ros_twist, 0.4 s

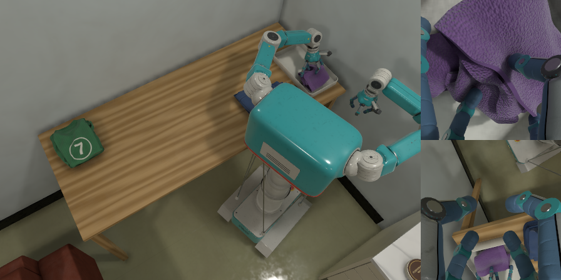R 342 -101 1054, 0 0 -100, -19 98 0, 42, tips 0 -28 124, 28 0 123, 0 28 123, -28 0 123. L 564 255 837, -9 -33 -94, -25 -91 34, 40, tips 0 32 123, 75 0 122, 0 -22 123, -75 0 123. Base. Camera -748 -201 2351, 34 33 -88, 69 -72 0

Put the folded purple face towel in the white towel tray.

right_twist: {linear: {x: 0.000, y: 0.000, z: 0.000}, angular: {x: 0.00, y: 0.00, z: 0.00}}
right_gripper: {position: 0.042}
right_thumb: {thumb_x: 0.000, thumb_y: 0.000, thumb_z: 0.000}
right_index: {index_x: 0.000, index_y: 0.000, index_z: 0.000}
right_middle: {middle_x: 0.000, middle_y: 0.000, middle_z: 0.000}
right_ring: {ring_x: 0.000, ring_y: 0.000, ring_z: 0.000}
left_twist: {linear: {x: 0.003, y: 0.006, z: 0.029}, angular: {x: -0.04, y: 0.01, z: 0.00}}
left_gripper: {position: 0.041}
left_thumb: {thumb_x: 0.000, thumb_y: 0.000, thumb_z: 0.000}
left_index: {index_x: 0.000, index_y: 0.000, index_z: 0.000}
left_middle: {middle_x: 0.000, middle_y: 0.000, middle_z: 0.000}
left_ring: {ring_x: 0.000, ring_y: 0.000, ring_z: 0.000}
cmd_vel: {linear: {x: 0.000, y: 0.000}, angular: {z: 0.000}}
